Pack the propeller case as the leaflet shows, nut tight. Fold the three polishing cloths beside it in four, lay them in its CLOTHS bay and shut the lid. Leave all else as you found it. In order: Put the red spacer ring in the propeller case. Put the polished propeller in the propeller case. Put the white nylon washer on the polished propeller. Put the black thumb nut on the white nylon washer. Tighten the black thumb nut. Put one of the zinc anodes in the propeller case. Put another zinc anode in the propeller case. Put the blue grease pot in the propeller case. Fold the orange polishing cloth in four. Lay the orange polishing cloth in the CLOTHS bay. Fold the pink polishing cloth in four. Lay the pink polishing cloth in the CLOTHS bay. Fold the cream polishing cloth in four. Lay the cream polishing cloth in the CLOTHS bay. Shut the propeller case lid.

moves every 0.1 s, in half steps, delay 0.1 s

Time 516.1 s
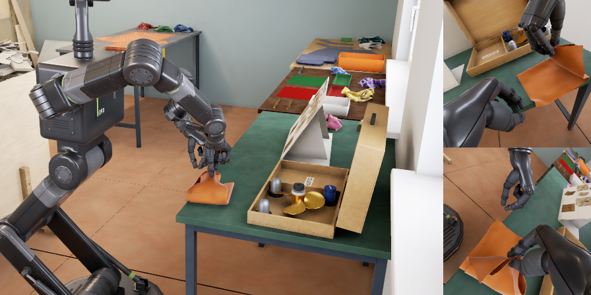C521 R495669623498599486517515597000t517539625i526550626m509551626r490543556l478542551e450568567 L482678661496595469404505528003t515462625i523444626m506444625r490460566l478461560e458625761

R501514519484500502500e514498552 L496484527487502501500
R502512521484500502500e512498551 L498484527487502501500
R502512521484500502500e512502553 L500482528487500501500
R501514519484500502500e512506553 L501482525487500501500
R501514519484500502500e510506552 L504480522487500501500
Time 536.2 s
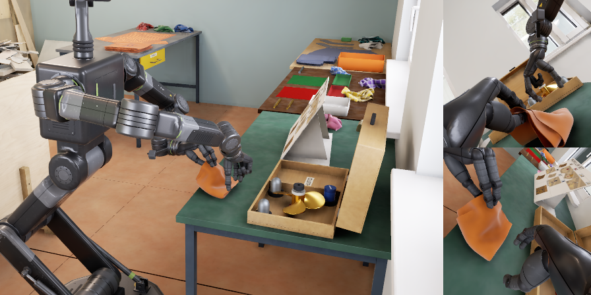C521 R512673615500600501543499590060t515510624i524584625m506584625r490540566l479539560e447598547 L495669645573557463449582526001t515466625i524450625m508450626r490457556l478458551e454650748

R498454458498526501500 L542452535506504509500e514434540
R501458463498528501500 L542452535506502509500
R502464471500528500500 L543454532504502509500
R504468477500528500500 L547458531503502507500
R504472483500528500500e491444510 L550462528505504507500
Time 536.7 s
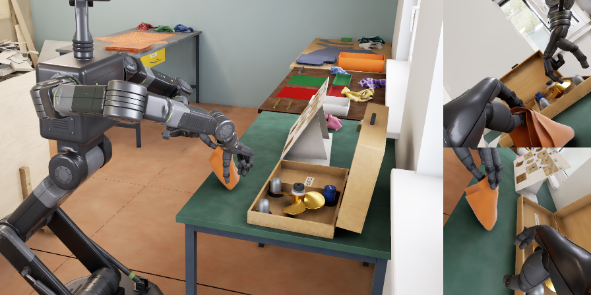C521 R513663605500600500564500577060t515510624i524584625m506584625r490540566l479539560e441586541 L506658654567564463444577531001t515466625i524450625m508450626r490457556l478458551e456635758

R506472487500528500500e497414536 L556470523505504507500
R506474487500528500500e503398561 L560476517505502507500
R507472484500530500500e502402570 L565480513503502507500
R507476484503528501500e498426561 L566484510505502507500
R510476487507526502500 L569484507505504507500
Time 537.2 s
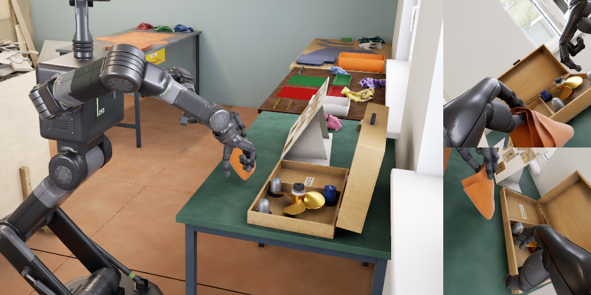C521 R515656601500600500581500559060t515510624i524584625m506584625r490540566l479539560e441566551 L521652659562570464440572535001t515466625i524450625m508450626r490457556l478458551e458625761

R512482491512522502500 L569486505505504507500
R513486495516520502500 L569486505505502507500
R511490500519518503500 L567486506504502505500
R508490503520518503500 L567490501502502506500e527478481
R507492506522520500500 L566494500502502506500
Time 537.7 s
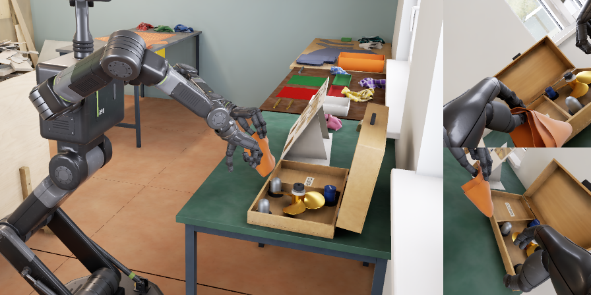C521 R518653600499599511591497542060t515510624i524584625m506584625r490540566l479539560e440561554 L539649661557575465437567539001t515466625i524451625m508450626r490457556l478458551e463620759

R507492506522520500500 L566498493504502505500
R509494505522520502500 L565504490504500505500
R510492505522518502500 L567506484503500503500
R510492505522518502500 L566508482503500503500
R510492505522518502500 L564510481503500503500
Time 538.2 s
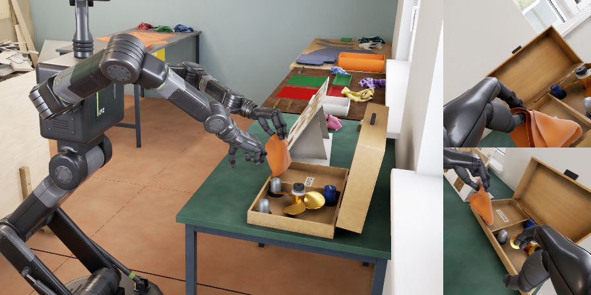C521 R521651603501595530596492525060t515510624i524584625m506584625r490540566l479539560e440563552 L556650660553578466434563542001t515466625i524451625m508450626r490457556l478458551e471617751

R509492505524518501500 L564508481501500504500
R509494505524518501500 L563508479501500504500
R509494505522518502500 L564510481503500503500
R509492505522516502500 L559510481503498503500
R507494506520514501500 L552508486
